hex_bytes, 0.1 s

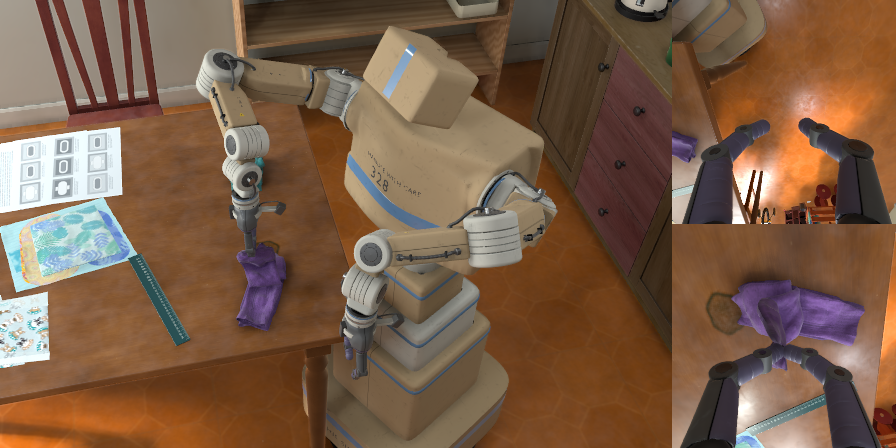R -184 1379 1254, 3 100 -5, 0 -5 -100, 0, tips 0 -8 143, 0 6 143. L 46 1329 900, -7 100 -3, 24 -1 -97, 30, tips 0 24 146, 0 -23 147. Base. Camera 2265, 1 72 70, 100 -1 0

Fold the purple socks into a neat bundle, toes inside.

79188D84E8367E290CFFF800800800800800800800800800800800800C23800800800800800800800800800
